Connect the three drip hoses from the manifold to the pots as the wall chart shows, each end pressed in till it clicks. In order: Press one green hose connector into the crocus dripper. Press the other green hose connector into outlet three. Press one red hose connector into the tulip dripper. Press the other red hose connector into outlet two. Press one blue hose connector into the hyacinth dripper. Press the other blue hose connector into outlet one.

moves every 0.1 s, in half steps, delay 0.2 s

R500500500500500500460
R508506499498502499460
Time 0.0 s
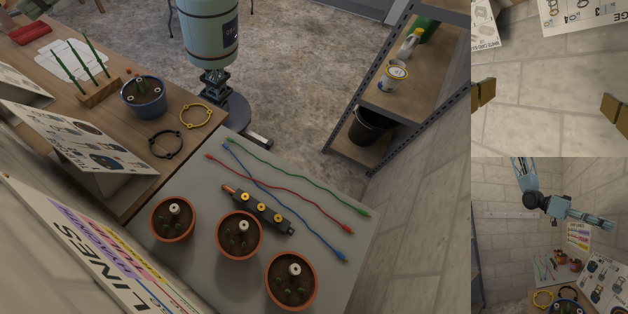C559 R384560388415535460541494409176e462421468

R521514497498508496460
R542528492497516492460
R564544487495524488460
R581558486495530485460
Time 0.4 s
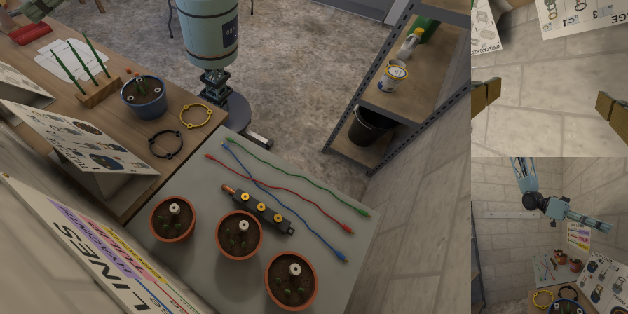C559 R388562388414537464536491407149e465422465

R588564484493532483460
R591564484493534481460
R590564486493534481460
R588566484494534479460
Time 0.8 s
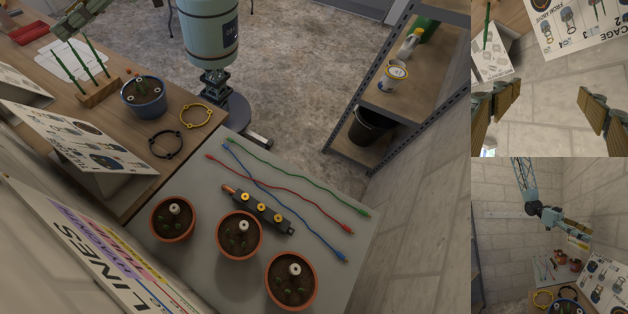C559 R406575385413545481513483402091e477430451

R587568486494534479460
R586568487494532479470
R584568489494528479500
R581572489497524479500
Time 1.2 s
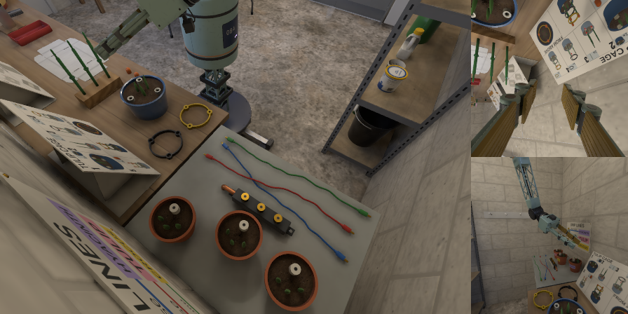C559 R424588383416555499486478403034e487438439

R581574489500522482500
R581574489502520483500
R580576491502518483500
R579576492503514484500
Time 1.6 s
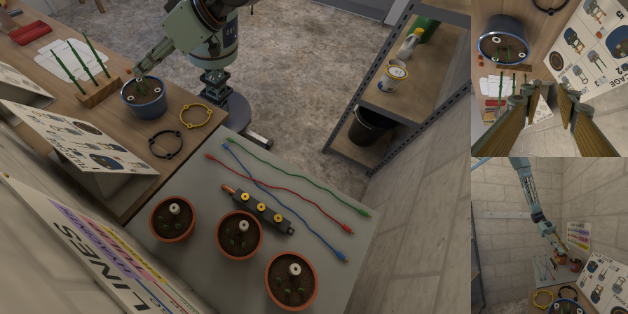C559 R442603380424563512468480407032e494448429

R579578492503512484500
R580578491505510486500
R577578491503508487500
R577580491503508487500
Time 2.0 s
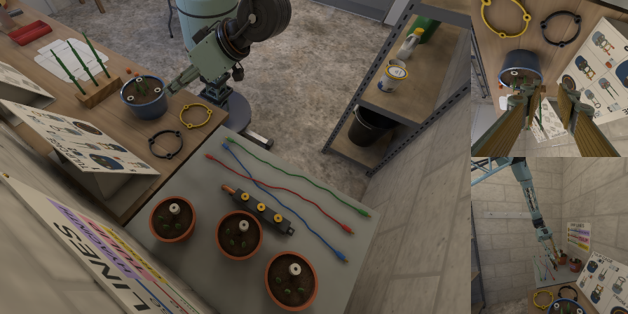C559 R459619379430569521459485410032e503459419

R576580492503508487500
R576580492503506487500
R576582492503506487500
R576582492502506489500
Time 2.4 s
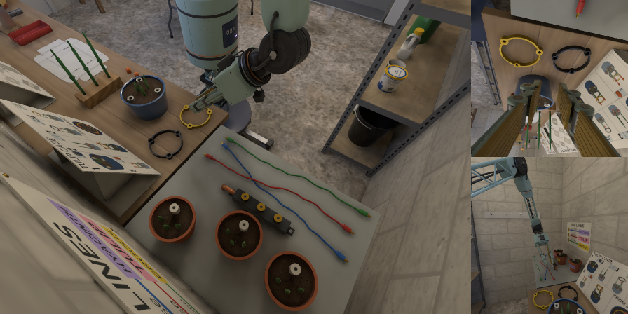C559 R473634378435571526454490412032e509469413

R573582490502506489500
R569580491502506489500
R556574494501508487500
R538558496501508487500
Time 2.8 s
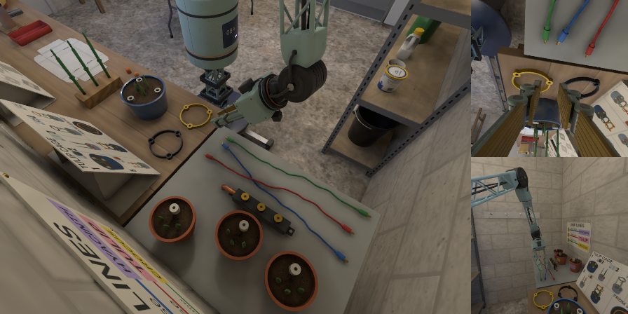C559 R490652376441574532449496414032e521487404

R521536497499508489500
R508518497498506490500
hold
hold
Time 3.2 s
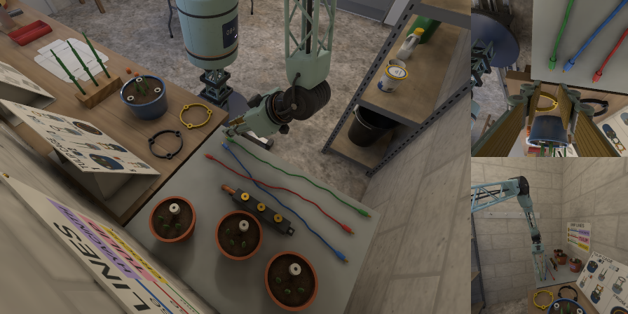C559 R496661375447577535444499417032e522493400

hold
R498510499500500500493
R498522499
R501538498
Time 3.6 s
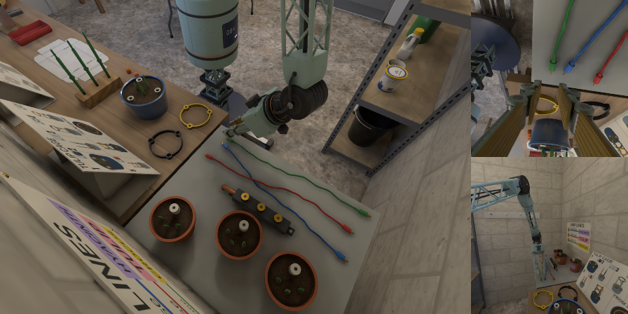C559 R496662375448578535444500417032e521493400

R501546498
R501546498
R500540500
R500526500
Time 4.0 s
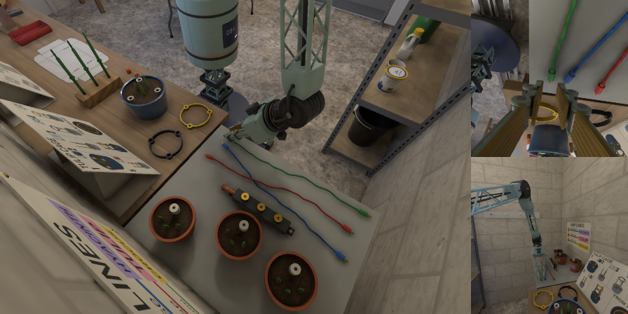C559 R496671375447577536444500417025e522501396

R500516500
R500508500
hold
hold
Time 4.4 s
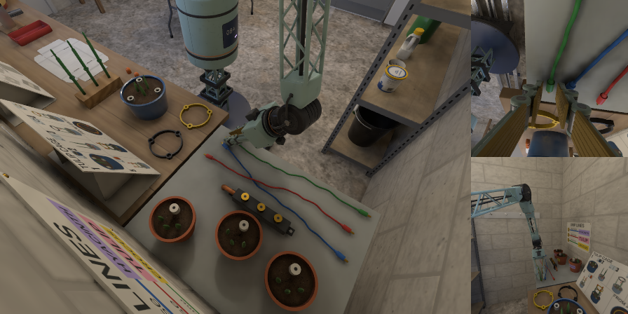C559 R496675375447577535444500417025e523504395

R500500500500500497475
hold
R498500499500500500500
hold
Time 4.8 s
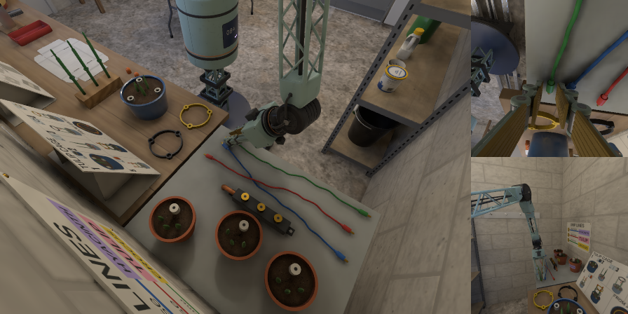C559 R496675375448578535444500417021e522503395

hold
hold
hold
hold
R503490497495502496500
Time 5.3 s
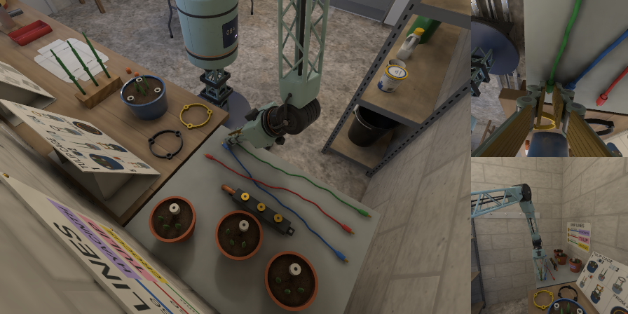C559 R496675375448578535444500417013e522503395

R502480491491504492500
R503464476482508487500
R503452460478512483500
R505442446473516479500
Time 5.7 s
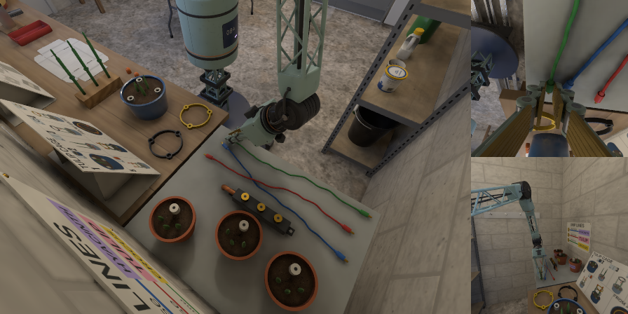C559 R496671373452582531442497419013e519496398

R504442437472516478500
R505444430469514478500
R508444427467514479500
R507446426467514479500
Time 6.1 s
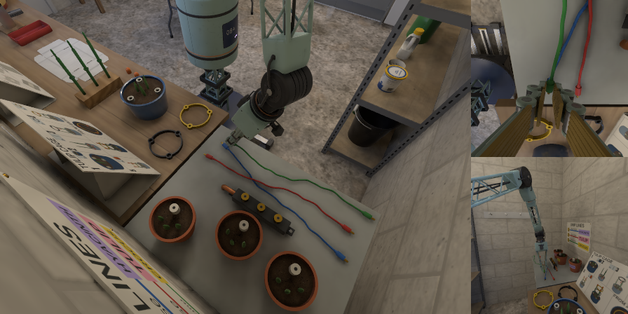C559 R498659360467593518433490427013e509480404

R506448423467514479500
R508450422467514479500
R508452422467514479500
R509454420467514479500
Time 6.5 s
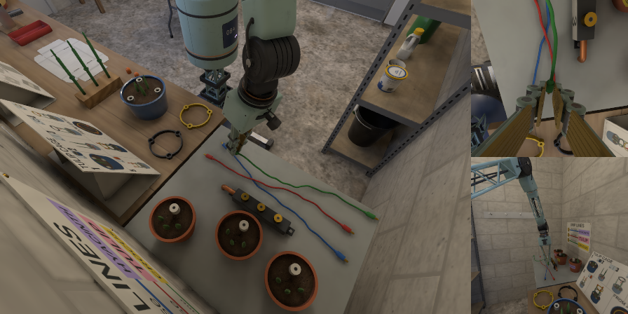C559 R499648344482598499424485437013e500468411

R507458419467514479500
R507462419466514478500
R506468420465512480500
R506472420465512480500
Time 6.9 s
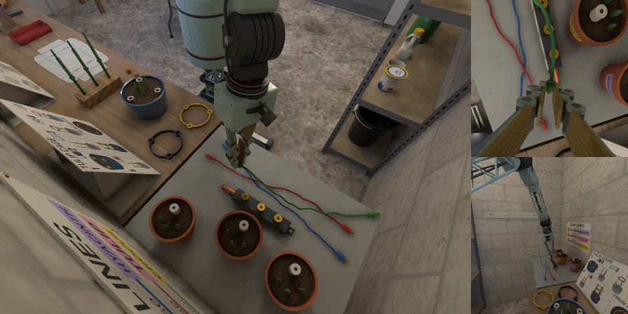C559 R501640329493598482416484448013e495463414

R509476420466514478500
R506482423467516479500
R505490425466516481500
R507496429465514480500
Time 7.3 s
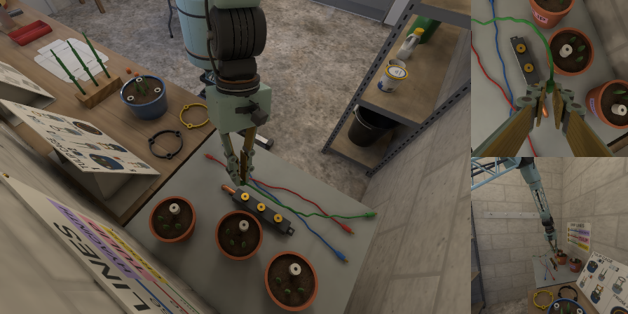C559 R503634310504591458408487462013e490462414

R504502432465514480500
R505510440466516481500
R504516450465516482500
R502520464468516485500
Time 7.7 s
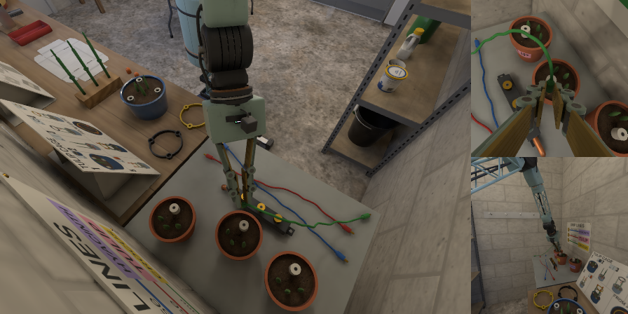C559 R503634298510580441404492473013e488465411

R500522479472514486500
R499520492481510491500
R500516500488508495500
R502508501494504498500
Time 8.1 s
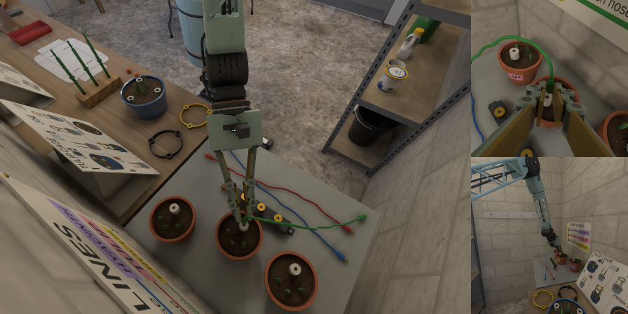C559 R504637291510565424401499486013e489475404

R502504501
hold
hold
hold
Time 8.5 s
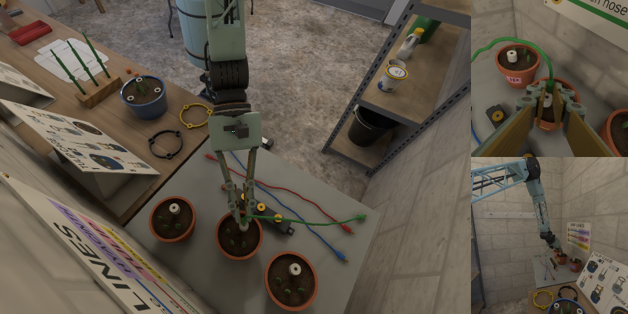C559 R504639291509563423401499487013e490477402

hold
hold
hold
hold
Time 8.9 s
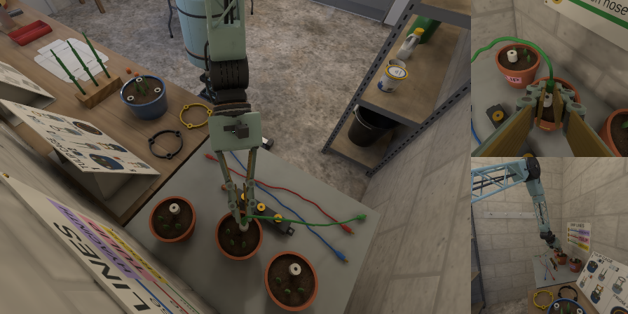C559 R504639291509563423401499487013e490477402

hold
hold
hold
hold
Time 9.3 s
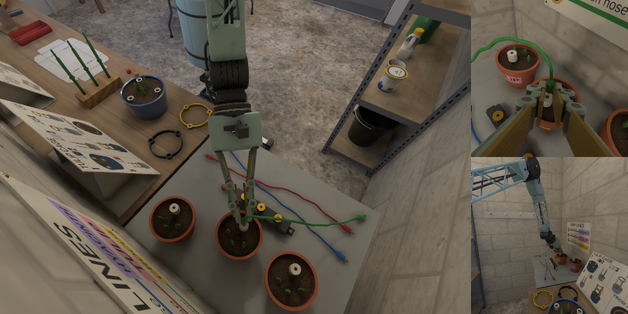C559 R504639291509563423401499487013e490477402

hold
hold
hold
hold
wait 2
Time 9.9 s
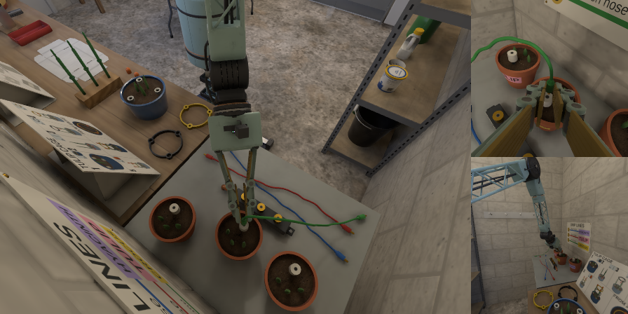C559 R504639291509563423401499487013e490477402

hold
hold
hold
hold
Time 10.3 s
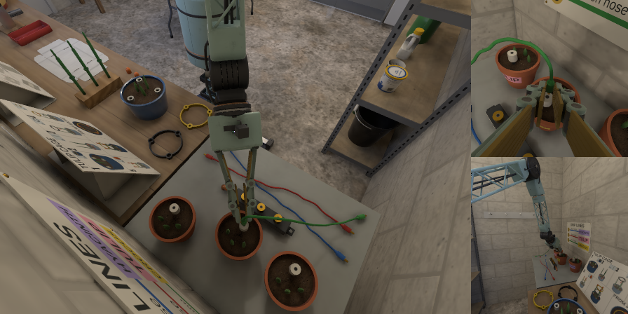C559 R504639291509563423401499487013e490477402

hold
hold
hold
hold
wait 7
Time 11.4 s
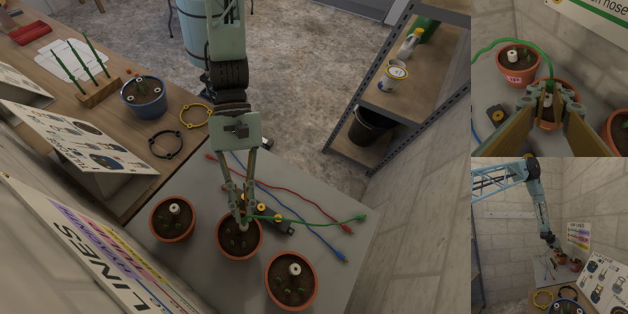C559 R504639291509563423401499487013e490477402

R502508501
R503516503
R502518501
R502516501
R499514502
R500516500
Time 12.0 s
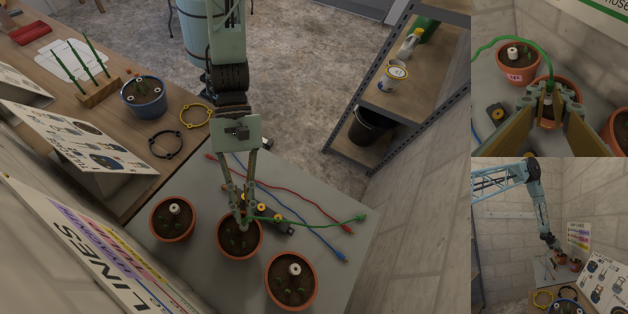C559 R504641291509563423401499487013e490479401

R500518500
R500522500
R500522500
R500524500
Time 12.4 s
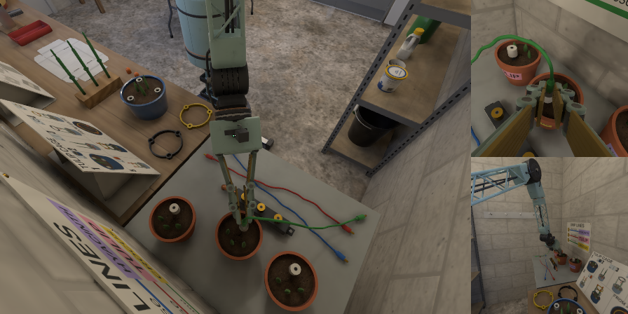C559 R504644291510562422401499487013e490481399

R500524500
hold
hold
hold
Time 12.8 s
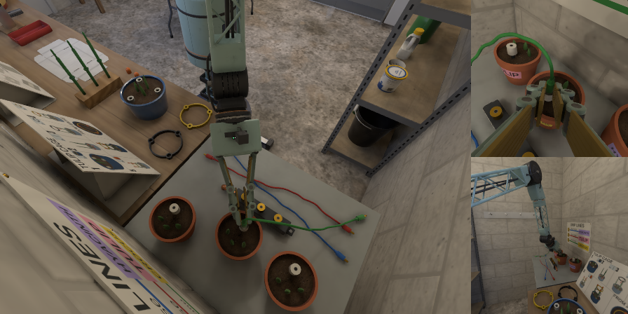C559 R504645291510561421401499487013e491483399

R500508500
R500500500504500501519
hold
hold
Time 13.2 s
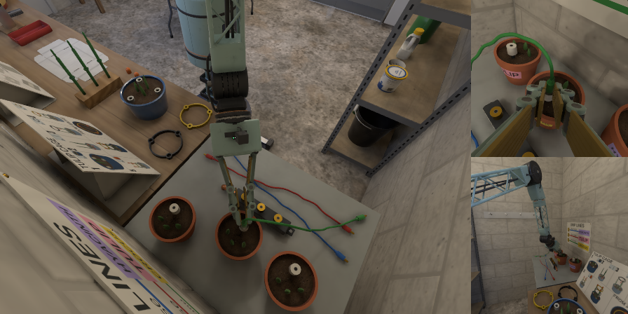C559 R504645291510561422401499487013e491483399

hold
hold
R500498500
R500498503
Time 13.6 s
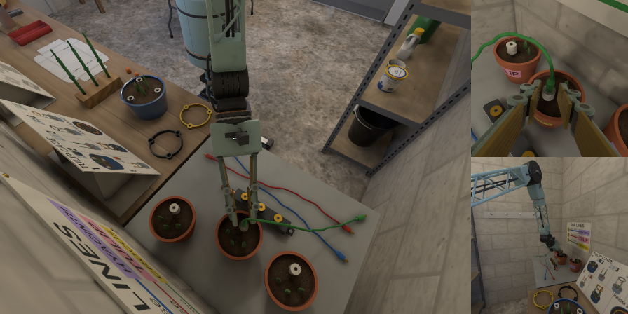C559 R504645291509563423401499487032e491482399

R501494508503502497500
R504490517508506494500
R511486523515510489500
R519488527523516486500
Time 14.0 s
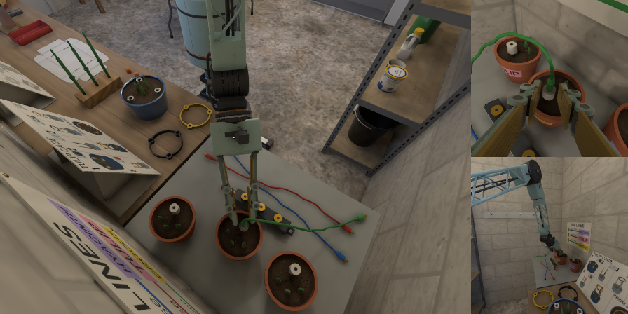C559 R504645292509563423401500488032e491481400

R527490527526520483500
R533490526529520483500
R537494527529520483500
R544496525529520483500
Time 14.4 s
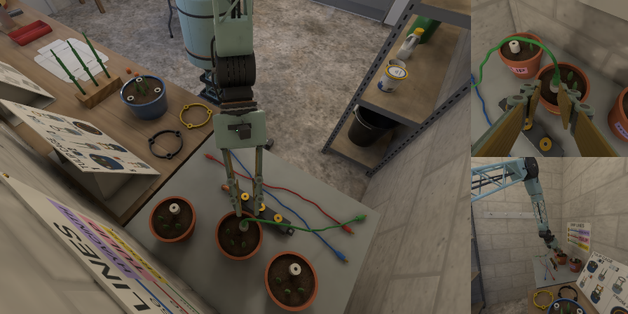C559 R509642298508573432401513501032e494473406

R551500526529520483500
R555502522529520483500
R561504519529522483500
R566506516526522483500
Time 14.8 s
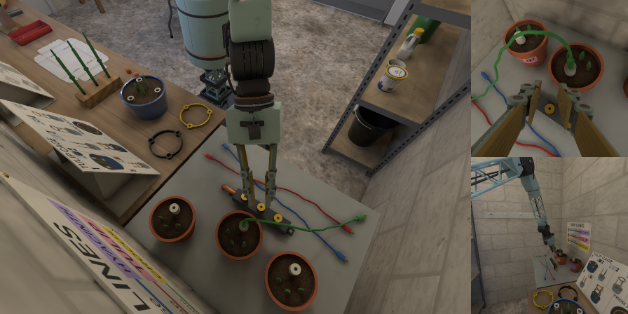C559 R518642304509584447405523520032e499470409

R576510514526520483500
R584510510527520484500
R587516504529520483500
R586520499527520481500
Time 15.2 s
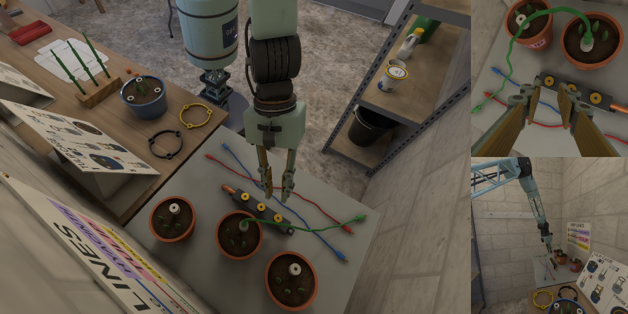C559 R532643307512591461413528539032e506472409

R589522496526520480500
R590524491526520480500
R593526485526520480500
R594528481526520480500
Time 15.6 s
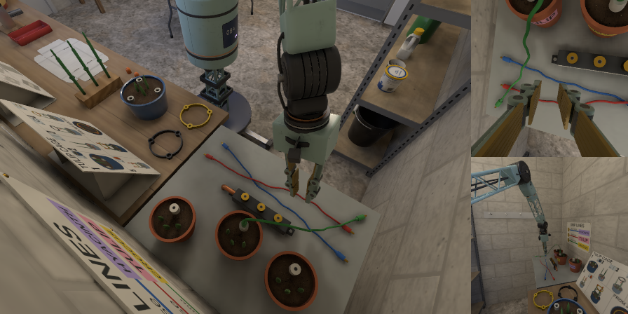C559 R550647307517596478424527559032e513482404

R592528477524520479500
R591530476524520476500
R588532476524520476500
R585532476524520476500
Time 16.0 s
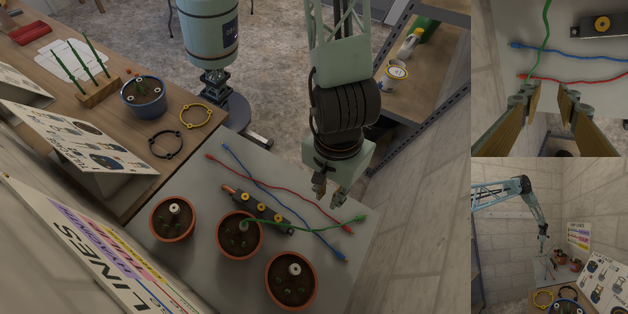C559 R569652304526596493437522575032e519499396

R579530476524520476500
R571530480524520473500
R561532485524518473500
R550530488524518473500
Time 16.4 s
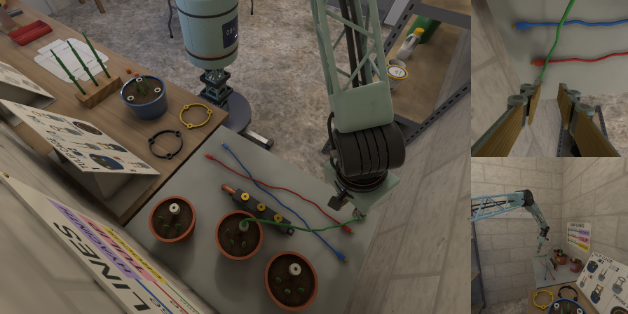C559 R586658300537593507452513586032e522520388

R536528492522518474500
R522524496520516477500
R511518496513512482500
R503514497508506488500
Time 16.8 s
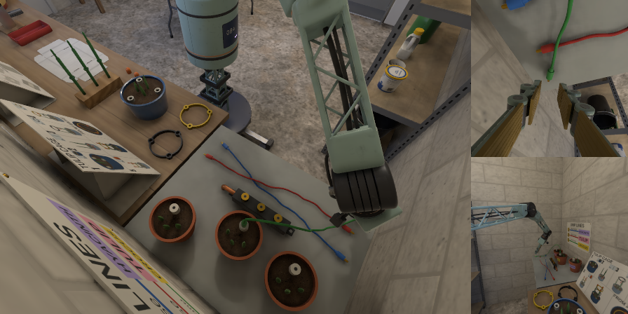C559 R596664298551584517464503593032e521539383

R498508496504504493500
hold
hold
R500498500
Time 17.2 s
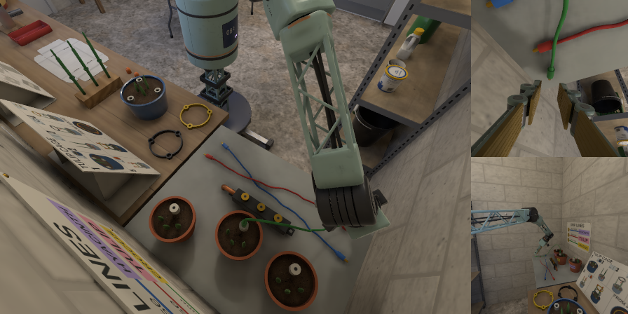C559 R597666298557580519469499595032e519543382

R500502500498500499493
R500510500
R500524500500498500500
R502536501
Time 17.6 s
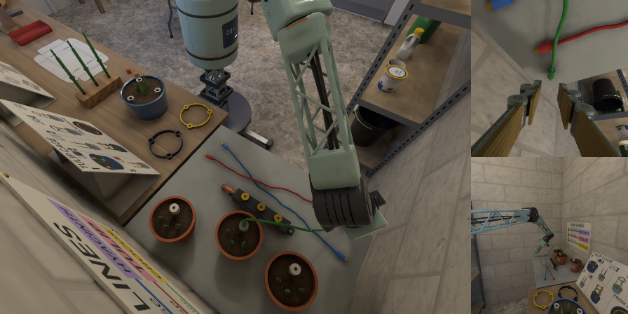C559 R597666298557580519469500595032e518543382

R503540500500498500500
R502532501
R501520498
R500506500
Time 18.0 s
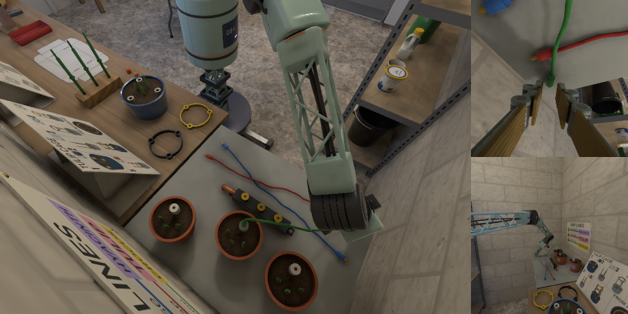C559 R597673298557580520467500594025e519551381

hold
hold
R500500500500500500475
hold
